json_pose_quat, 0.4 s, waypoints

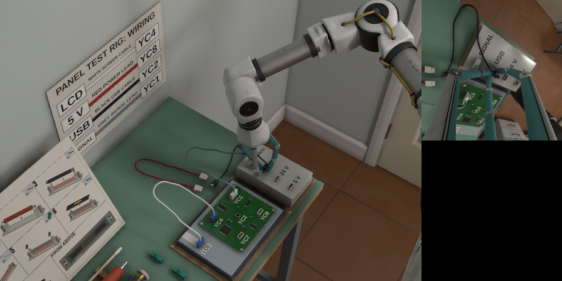R 482 -238 64, -18 -11 -98, -97 15 17, 5, tips 0 -4 194, 7 11 201, -9 -4 199. Base. Camera 142 731 1437, 29 -56 -78, -89 -46 0
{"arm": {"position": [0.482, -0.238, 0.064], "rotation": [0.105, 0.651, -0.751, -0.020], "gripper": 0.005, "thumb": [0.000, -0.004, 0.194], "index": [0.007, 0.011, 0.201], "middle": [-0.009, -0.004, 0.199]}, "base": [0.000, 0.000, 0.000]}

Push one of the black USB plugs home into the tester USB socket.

{"arm": {"position": [0.479, -0.239, 0.062], "rotation": [0.085, 0.654, -0.751, 0.001], "gripper": 0.012, "thumb": [0.000, 0.004, 0.192], "index": [-0.002, -0.020, 0.191], "middle": [0.005, 0.015, 0.198]}}
